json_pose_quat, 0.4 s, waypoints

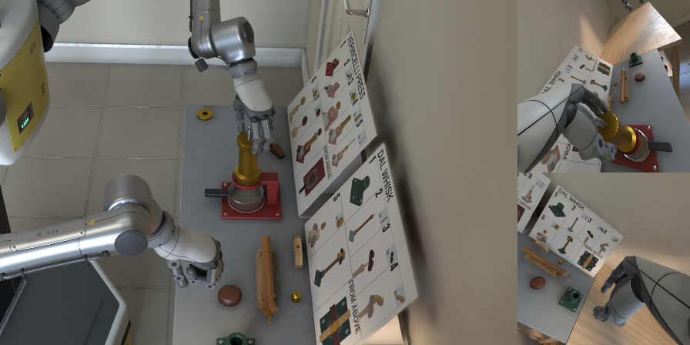R 603 -419 271, 0 0 -100, 99 16 0, 17, tips 15 28 134, 17 74 135, 6 47 80, -11 43 71. L 611 66 205, -1 1 -100, -68 73 2, 62, tips 12 -12 134, 26 -90 135, 7 -90 135, -11 -43 71. Camera 816 -1324 1397, -9 73 -68, 98 17 5
{"right": {"position": [0.603, -0.419, 0.271], "rotation": [0.002, 0.648, 0.762, 0.000], "gripper": 0.017, "thumb": [0.015, 0.028, 0.134], "index": [0.017, 0.074, 0.135], "middle": [0.006, 0.047, 0.080], "ring": [-0.011, 0.043, 0.071]}, "left": {"position": [0.611, 0.066, 0.205], "rotation": [0.005, 0.365, -0.931, -0.007], "gripper": 0.062, "thumb": [0.012, -0.012, 0.134], "index": [0.026, -0.090, 0.135], "middle": [0.007, -0.090, 0.135], "ring": [-0.011, -0.043, 0.071]}}

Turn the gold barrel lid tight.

{"right": {"gripper": 0.016, "index": [0.016, 0.073, 0.135]}, "left": {"position": [0.613, 0.065, 0.204], "rotation": [0.000, 0.689, -0.725, -0.002], "ring": [-0.011, -0.044, 0.071]}}
